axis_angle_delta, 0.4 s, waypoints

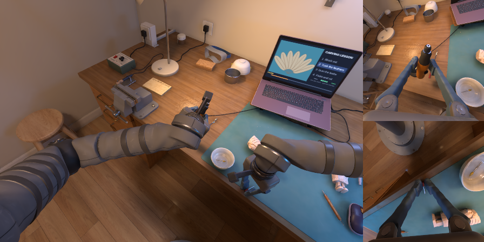R 347 -207 16, 0 0 -100, 87 49 0, 8. L 564 -25 154, 79 -16 -59, -45 -81 -37, 31. Camera 97 6 663, 64 5 -76, 8 -100 0

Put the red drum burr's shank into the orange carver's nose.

right position: -1.8 -1.5 -0.1; rotation: 0.00 0.00 1.00 24.6; gripper: 0.9
left position: 0.0 0.0 0.0; gripper: 0.0
